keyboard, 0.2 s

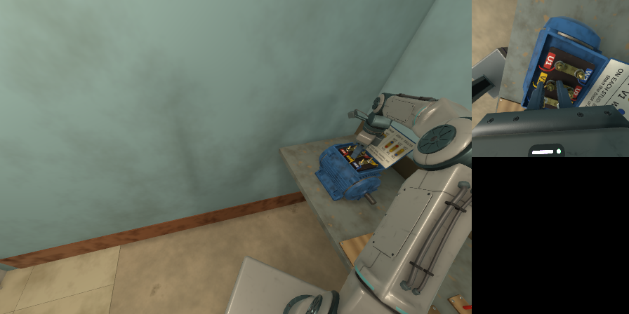R 497 540 532, 0 100 0, 75 0 66, 22. Base. Camera 749, 0 73 69, 100 0 0

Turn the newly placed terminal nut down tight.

> q26
